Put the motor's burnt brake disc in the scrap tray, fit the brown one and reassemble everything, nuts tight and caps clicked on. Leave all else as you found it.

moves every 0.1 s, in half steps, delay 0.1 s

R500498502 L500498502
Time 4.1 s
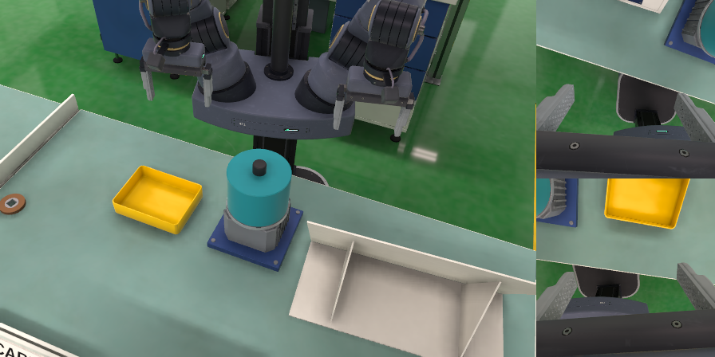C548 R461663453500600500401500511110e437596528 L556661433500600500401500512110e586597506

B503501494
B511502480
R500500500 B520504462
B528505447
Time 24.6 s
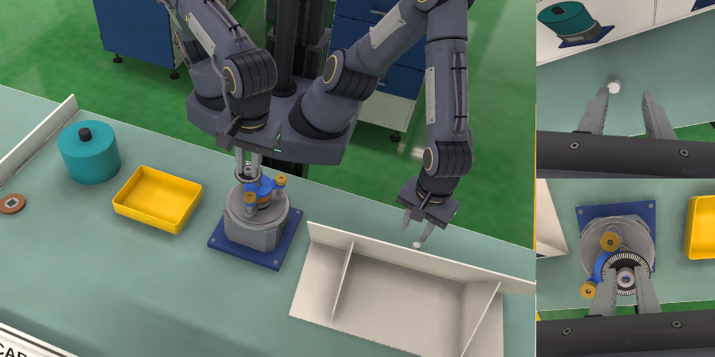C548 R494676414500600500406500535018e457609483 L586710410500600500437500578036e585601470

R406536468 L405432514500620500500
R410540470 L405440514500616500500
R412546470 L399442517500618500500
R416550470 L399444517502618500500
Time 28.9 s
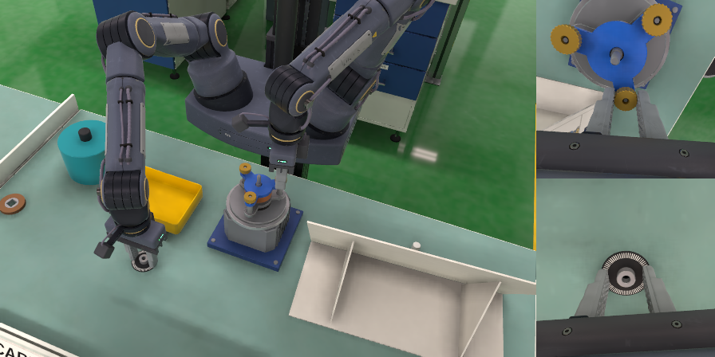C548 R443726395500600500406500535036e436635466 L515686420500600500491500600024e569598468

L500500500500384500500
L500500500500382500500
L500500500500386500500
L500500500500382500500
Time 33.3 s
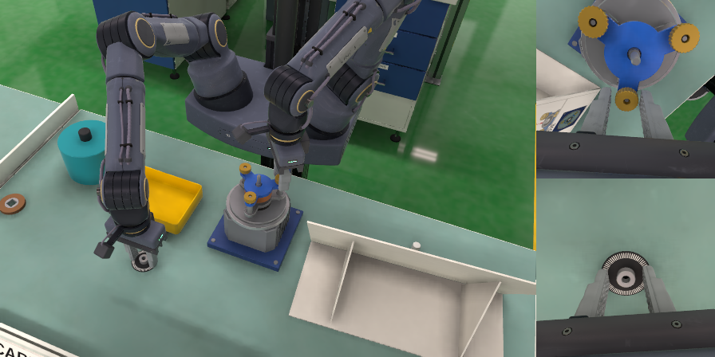C548 R443726395500600501406500535036e436635466 L515686419500600500497500600031e567597470

L500500502500618500500
L500498504500614500500
L500498502500614500500
L500500502500614502500
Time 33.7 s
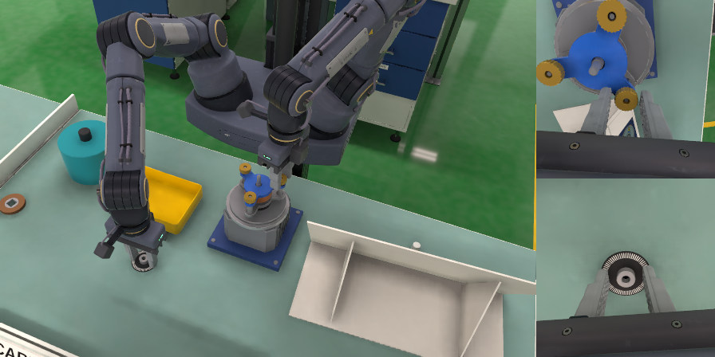C548 R443726395500600501406500535036e436635466 L515686419501600500572500569031e568597469

L500500502500598502500
L502498502500556500500
hold
hold
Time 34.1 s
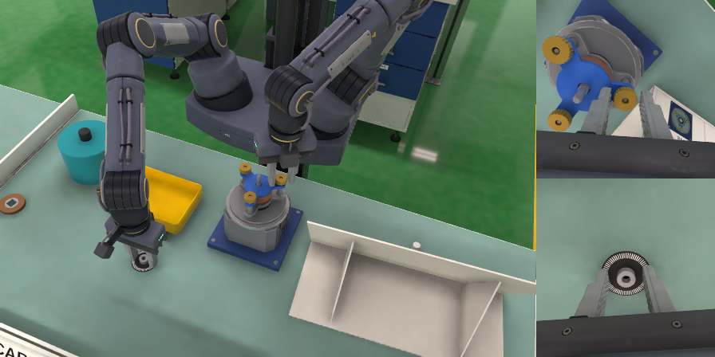C548 R443726395500600500406500535036e436635466 L515686419500600500598500520031e569598468

L500500502500498500469
hold
hold
hold
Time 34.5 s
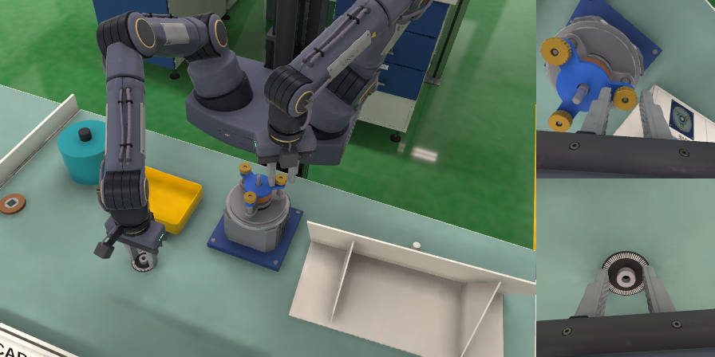C548 R443726395500600501406500535036e436635466 L515686419500600500598500520031e569598468

hold
hold
hold
hold
L500498502498456500500
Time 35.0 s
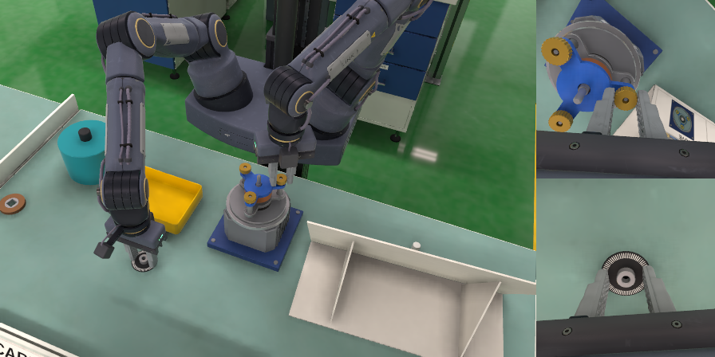C548 R443726395500600501406500535036e436635466 L515686419500600500598500520023e569598468

L500498502498412500500
L500498502498388500500
L500498502500390500500
L500498502500388500500
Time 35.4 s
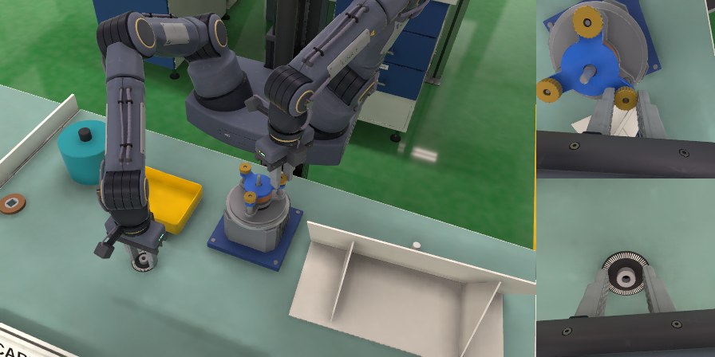C548 R443726395500600500406500535036e436635466 L515686419500600500562500579023e568597469

L500498502500388500500
L498498502500388500500
L498498500500386500500
L498498500500388500500
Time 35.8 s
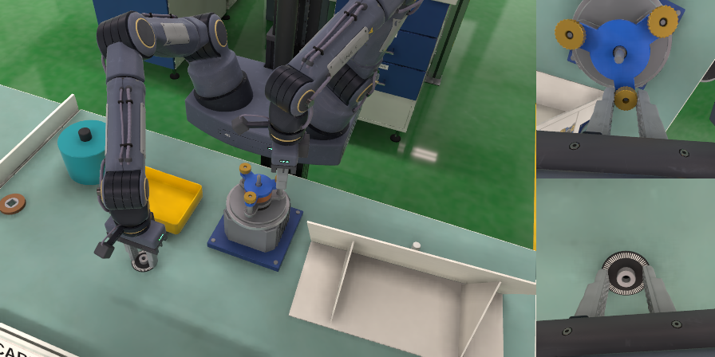C548 R444726395500600501406500535036e436635466 L515686420500600500486500599023e566597471

L498498500500388500500
L500498500500388500500e481494509
L500498498498390500500
L500498498498388500500
